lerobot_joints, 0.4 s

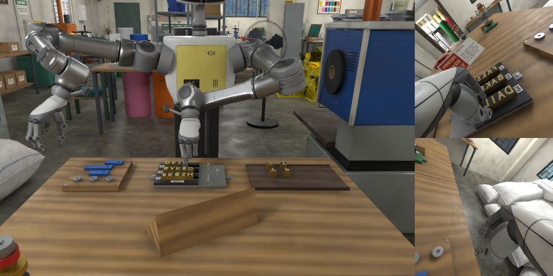R joints 56 99 -60 111 -118 75 -92, 525 -520 132, 0 0 -100, 61 -79 0, 29, tips 15 28 134, 25 73 135, 7 73 135, -11 44 72. L joints 84 22 -97 121 38 -89 120, 503 -109 39, 1 -2 -100, -100 9 -2, 12, tips 15 -31 134, 16 -70 136, 7 -48 67, -11 -47 60. Torso joints 655. Base. Camera 1478 -184 478, -93 14 -34, 15 99 0
{"right_j1.pos": 55.9, "right_j2.pos": 98.6, "right_j3.pos": -60.0, "right_j4.pos": 110.9, "right_j5.pos": -118.1, "right_j6.pos": 75.5, "right_j7.pos": -92.5, "right_grip.pos": 28, "right_thumb_x.pos": 14.9, "right_thumb_y.pos": 28.0, "right_thumb_z.pos": 133.9, "right_index_x.pos": 25.3, "right_index_y.pos": 73.4, "right_index_z.pos": 135.5, "right_middle_x.pos": 6.6, "right_middle_y.pos": 72.9, "right_middle_z.pos": 134.9, "right_ring_x.pos": -11.0, "right_ring_y.pos": 43.5, "right_ring_z.pos": 71.5, "left_j1.pos": 84.0, "left_j2.pos": 21.7, "left_j3.pos": -96.7, "left_j4.pos": 121.5, "left_j5.pos": 38.0, "left_j6.pos": -88.7, "left_j7.pos": 120.1, "left_grip.pos": 12, "left_thumb_x.pos": 15.3, "left_thumb_y.pos": -30.8, "left_thumb_z.pos": 134.0, "left_index_x.pos": 16.4, "left_index_y.pos": -69.8, "left_index_z.pos": 135.5, "left_middle_x.pos": 7.1, "left_middle_y.pos": -48.4, "left_middle_z.pos": 67.3, "left_ring_x.pos": -10.6, "left_ring_y.pos": -46.8, "left_ring_z.pos": 60.4, "t1.pos": 654.6, "forward.pos": 0.0, "left.pos": 0.0, "turn_left.pos": 0.0}

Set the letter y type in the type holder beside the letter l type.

{"right_j1.pos": 56.0, "right_j2.pos": 98.6, "right_j3.pos": -60.0, "right_j4.pos": 110.9, "right_j5.pos": -118.0, "right_j6.pos": 75.7, "right_j7.pos": -92.5, "right_grip.pos": 28, "right_thumb_x.pos": 14.3, "right_thumb_y.pos": 27.6, "right_thumb_z.pos": 133.9, "right_index_x.pos": 25.5, "right_index_y.pos": 73.0, "right_index_z.pos": 135.5, "right_middle_x.pos": 6.9, "right_middle_y.pos": 72.7, "right_middle_z.pos": 135.2, "right_ring_x.pos": -11.0, "right_ring_y.pos": 43.8, "right_ring_z.pos": 71.5, "left_j1.pos": 86.0, "left_j2.pos": 25.8, "left_j3.pos": -95.4, "left_j4.pos": 124.9, "left_j5.pos": 40.2, "left_j6.pos": -88.5, "left_j7.pos": 119.2, "left_grip.pos": 13, "left_thumb_x.pos": 15.5, "left_thumb_y.pos": -30.7, "left_thumb_z.pos": 134.0, "left_index_x.pos": 16.3, "left_index_y.pos": -70.6, "left_index_z.pos": 135.6, "left_middle_x.pos": 7.1, "left_middle_y.pos": -47.9, "left_middle_z.pos": 71.8, "left_ring_x.pos": -10.6, "left_ring_y.pos": -45.3, "left_ring_z.pos": 64.9, "t1.pos": 653.9, "forward.pos": 0.0, "left.pos": 0.0, "turn_left.pos": 0.0}
